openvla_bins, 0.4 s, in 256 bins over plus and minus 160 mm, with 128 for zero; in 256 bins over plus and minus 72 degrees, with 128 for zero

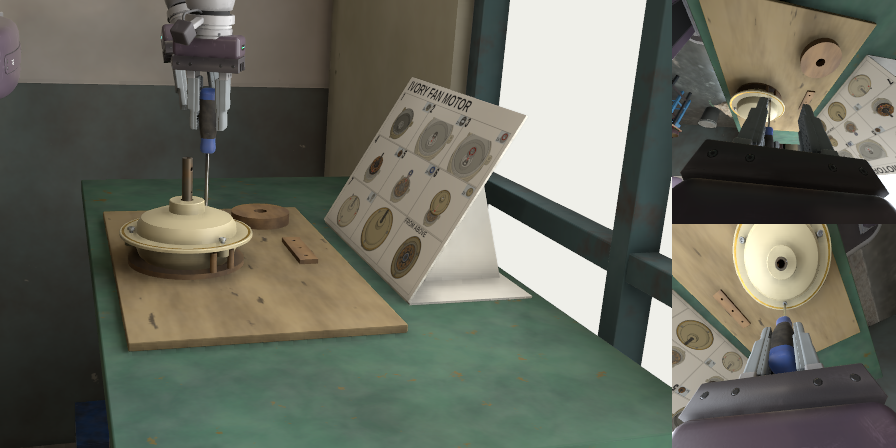R -185 -150 1292, -5 96 28, -99 -8 8, 27. L -220 -202 1442, 15 98 -14, 96 -11 27, 42. Base. Camera 1238, 6 -96 -27

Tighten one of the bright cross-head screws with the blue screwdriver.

127 128 127 123 215 153 0 128 128 128 128 128 128 114 128 128 128
